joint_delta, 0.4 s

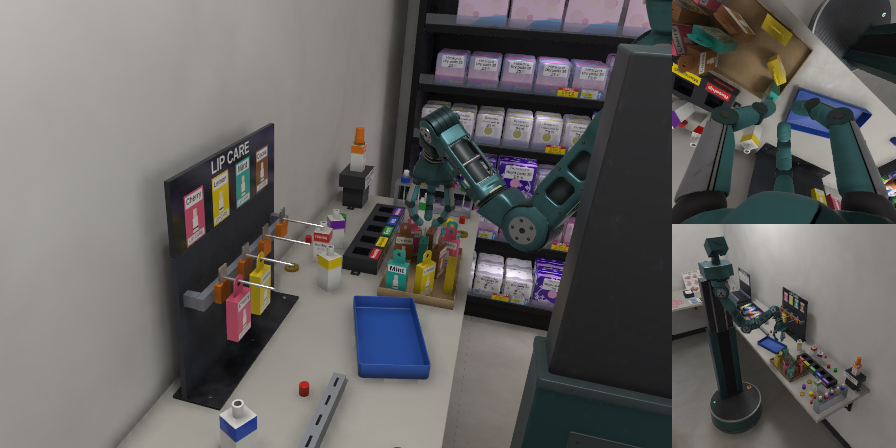R joints -63 20 109 -34 -103 -138, 318 340 214, 0 0 -100, -100 -10 0, 23, tips 0 -20 153, 17 10 153, -17 10 153. Torso joints 832. Base. Camera -856 243 708, 88 24 -41, 28 -96 5

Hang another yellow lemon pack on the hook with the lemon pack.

R528480426489564582499t500500500i500500500m500500500 B500500500
